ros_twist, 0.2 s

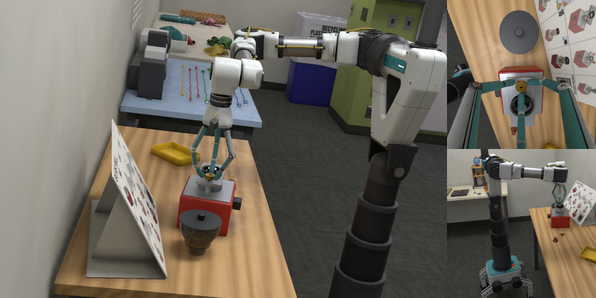R 540 -18 178, 0 0 -100, 63 -78 0, 32, tips 0 -23 199, 19 11 199, -19 11 199. Base. Camera 923 1397 772, -26 -91 -33, -96 23 14

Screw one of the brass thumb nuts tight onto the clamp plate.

twist: {linear: {x: 0.003, y: -0.001, z: 0.000}, angular: {x: 0.00, y: 0.00, z: 2.21}}
gripper: {position: 0.034}
thumb: {thumb_x: 0.000, thumb_y: 0.000, thumb_z: 0.000}
index: {index_x: 0.004, index_y: 0.005, index_z: 0.000}
middle: {middle_x: -0.005, middle_y: 0.002, middle_z: 0.000}
cmd_vel: {linear: {x: 0.000, y: 0.000}, angular: {z: 0.00}}
